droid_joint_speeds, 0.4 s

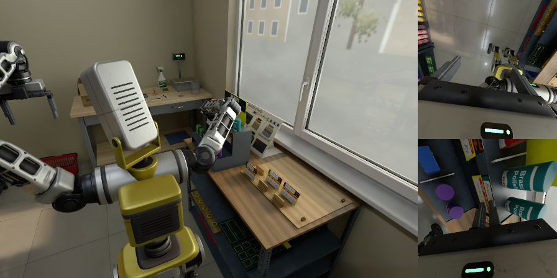R joints -51 133 26 71 -90 76 16, 498 -560 262, -1 -59 -81, -3 -80 59, 8. L joints 8 146 26 85 -29 116 -159, 271 298 584, 0 0 -100, 0 -100 0, 110. Torso joints 466. Base. Camera -606 47 874, 80 -36 -48, -41 -91 0

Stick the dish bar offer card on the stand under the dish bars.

[0.17, 0.13, 0.02, -0.14, 0.27, 0.43, 0.21, 0.75, 0.00, 0.00, 0.00, 0.00, 0.00, 0.00, 0.00, 0.00, 0.000, 0.000, 0.000, 0.000]
